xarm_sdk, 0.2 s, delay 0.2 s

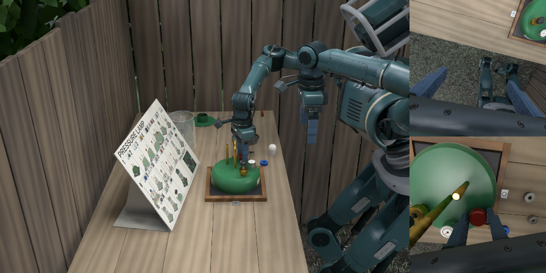R 481 -15 90, 0 0 -100, 31 -95 0, 34. L 314 273 332, 0 0 -100, 0 -100 0, 110. Base. Camera 536 1389 881, 5 -89 -45, -100 -3 -4
right.set_servo_cartesian([480.6, -15.0, 90.1, 179.7, 0.0, 18.2])
right.set_gripper_position(262)
left.set_servo_cartesian([314.3, 273.1, 331.7, 180.0, 0.0, 0.0])
left.set_gripper_position(850)
base.move(0.0, 0.0, 0.0)

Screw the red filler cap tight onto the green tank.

right.set_servo_cartesian([480.4, -15.2, 90.0, 179.7, 0.1, 65.6])
left.set_servo_cartesian([314.4, 273.0, 331.7, 180.0, 0.0, 0.0])
base.move(0.2, -0.2, 0.0)
